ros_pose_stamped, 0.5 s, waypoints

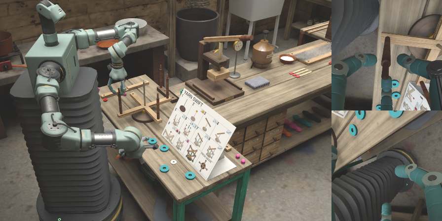R 441 -391 938, 5 56 -83, -50 -70 -51, 102, tips 0 -85 146, 20 12 147, -60 34 147. L 315 91 982, -2 -2 -100, 38 93 -3, 36, tips 0 26 147, 22 -13 146, -22 -13 147. Base. Camera 554 -1548 1959, 1 83 -56, 100 -2 -1
right_pose: {position: {x: 0.4406, y: -0.3908, z: 0.9377}, orientation: {x: -0.921, y: 0.254, z: 0.053, w: 0.289}}
right_gripper: {position: 0.1021}
right_thumb: {thumb_x: 0.0000, thumb_y: -0.0852, thumb_z: 0.1458}
right_index: {index_x: 0.0199, index_y: 0.0116, index_z: 0.1466}
right_middle: {middle_x: -0.0599, middle_y: 0.0341, middle_z: 0.1470}
left_pose: {position: {x: 0.3155, y: 0.0906, z: 0.9818}, orientation: {x: -0.193, y: -0.981, z: 0.013, w: 0.007}}
left_gripper: {position: 0.0360}
left_thumb: {thumb_x: 0.0000, thumb_y: 0.0262, thumb_z: 0.1468}
left_index: {index_x: 0.0224, index_y: -0.0126, index_z: 0.1462}
left_middle: {middle_x: -0.0224, middle_y: -0.0132, middle_z: 0.1466}
base: {forward: 0.0000, left: 0.0000, turn_left: 0.000}

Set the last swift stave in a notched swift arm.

right_pose: {position: {x: 0.4406, y: -0.3908, z: 0.9372}, orientation: {x: -0.922, y: 0.254, z: 0.053, w: 0.289}}
right_gripper: {position: 0.1019}
right_thumb: {thumb_x: 0.0000, thumb_y: -0.0849, thumb_z: 0.1461}
right_index: {index_x: 0.0199, index_y: 0.0120, index_z: 0.1468}
right_middle: {middle_x: -0.0599, middle_y: 0.0342, middle_z: 0.1469}
left_pose: {position: {x: 0.3336, y: 0.1223, z: 1.0425}, orientation: {x: -0.193, y: -0.981, z: 0.013, w: 0.008}}
left_index: {index_x: 0.0223, index_y: -0.0126, index_z: 0.1461}
left_middle: {middle_x: -0.0225, middle_y: -0.0135, middle_z: 0.1466}
